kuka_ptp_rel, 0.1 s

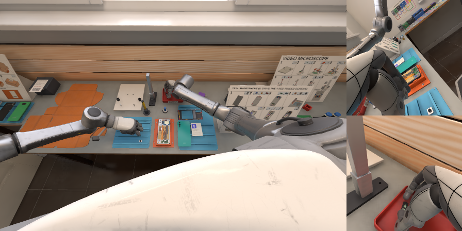R joints 26 26 -38 81 28 -45 46, 697 -156 27, -1 38 -93, 100 1 0, 13, tips 16 29 122, 18 70 124, 7 47 80, -11 44 71. L joints 49 53 -90 95 -43 37 76, 421 79 93, -9 -29 -95, 30 91 -30, 0, tips 23 -48 87, 19 -52 134, 6 -47 80, -11 -44 71. Torso joints 825. Base. Head -18 60. Camera 119 -20 743, 47 -16 -87, -31 -95 0

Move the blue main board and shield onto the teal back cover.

R: PTP_REL {A1 -0.24, A2 1.34, A3 -0.15, A4 2.82, A5 1.32, A6 -1.27, A7 -0.67}
R: GRIP(7.6)
